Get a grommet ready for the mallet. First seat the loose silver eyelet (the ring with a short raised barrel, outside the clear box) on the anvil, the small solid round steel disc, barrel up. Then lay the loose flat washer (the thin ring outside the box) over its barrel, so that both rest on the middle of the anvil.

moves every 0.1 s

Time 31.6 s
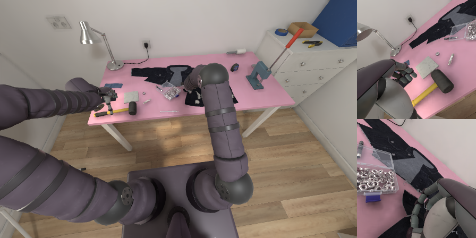C557 R523674432500600500488500599000t517533621i519546623m507537566r491537558l477536552e530564332 L401641369500600500512500401114t515524637i521391641m504391641r487390636l472389618e413533266

R540463503
R543467503
R545470503
R548475503
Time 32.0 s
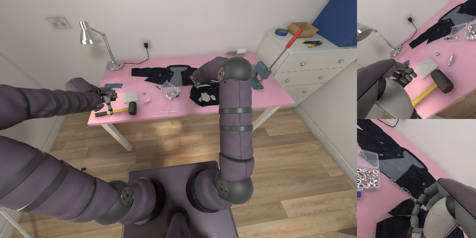C557 R536663434500600500488500599000t517533621i519546623m507537566r491537558l477536552e545558330 L401641369500600500512500401114t515524637i521391641m504391641r487390636l472389618e413533266

R550480503
R552486504
R553492504
R553496504
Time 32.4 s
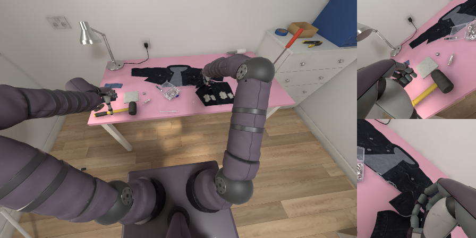C557 R553658435500600500488500599000t517533621i519546623m507537566r491537558l477536552e559558328 L401641369500600500512500401114t515524637i521391641m504391641r487390636l472389618e413533266

R554499504
R553501504
R553502503
R551502503
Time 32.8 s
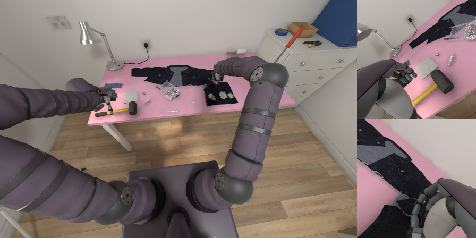C557 R571658437500600500488500599000t517533621i519546623m507537566r491537558l477536552e571563328 L401641369500600500512500401114t515524637i521391641m504391641r487390636l472389618e413533266

R548501503
R537500502
R524499501
R511499500
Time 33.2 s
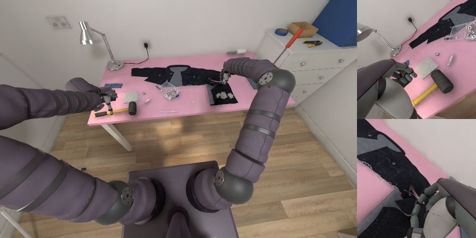C557 R584659438500600500488500599000t517533621i519546623m507537566r491537558l477536552e579568328 L401641369500600500512500401114t515524637i521391641m504391640r487390636l472389618e413533266

hold
R501499499
hold
hold
